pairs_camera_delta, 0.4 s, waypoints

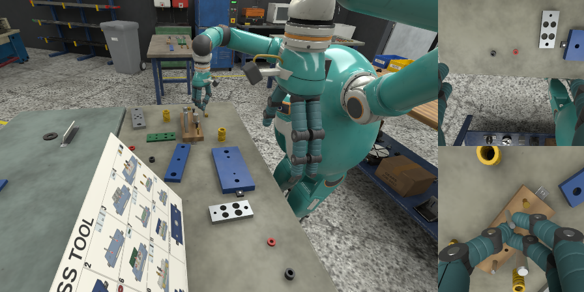R -69 -169 940, -3 81 58, -61 44 -66, 0, tips 0 -6 144, 12 9 147, -12 1 144. L 109 -10 382, -3 82 57, -19 -56 81, 126, tips 0 75 145, 12 -74 147, -12 -74 147. Base. Camera 553, 3 -82 -57

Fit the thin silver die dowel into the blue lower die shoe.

R: position x=+81 y=+105 z=-99 rotation rx=-0.4 ry=-1.6 rz=-1.5 thumb thumb_x=+0 thumb_y=+14 thumb_z=-7 index index_x=+0 index_y=-19 index_z=-10 middle middle_x=+0 middle_y=-7 middle_z=-4 | L: position x=+0 y=+0 z=+0 | base forward=+0 left=+0 turn_left=+0.0
